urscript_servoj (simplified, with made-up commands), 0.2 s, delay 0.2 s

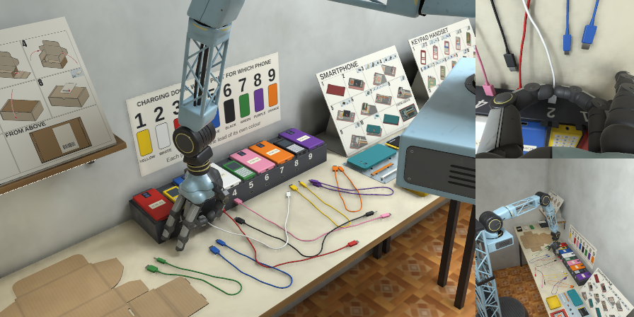R joints -1 74 -2 87 -2 17 -73, 746 -17 25, 3 -5 -100, 26 97 -4, 0, tips 0 -13 158, 30 114 166, 0 8 159, -30 117 163. Torso joints 793. Base. Camera 16 808 822, 52 -71 -48, -83 -55 -8
servoj([-0.0207, 1.2988, -0.0375, 1.5243, -0.0319, 0.2893, -1.2688])
rq_move(255)
set_thumb([0.000, -0.013, 0.158])
set_index([0.030, 0.114, 0.166])
set_middle([0.000, 0.008, 0.159])
set_ring([-0.030, 0.117, 0.163])
set_torso([0.793])
set_base([0.000, 0.000, 0.0000])

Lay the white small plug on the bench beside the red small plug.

servoj([-0.0197, 1.2595, -0.0378, 1.5914, -0.0323, 0.2619, -1.2636])
rq_move(215)
set_thumb([0.000, -0.025, 0.159])
set_index([0.030, 0.124, 0.157])
set_middle([0.000, 0.022, 0.160])
set_ring([-0.030, 0.125, 0.157])
set_base([0.000, 0.000, -0.0001])
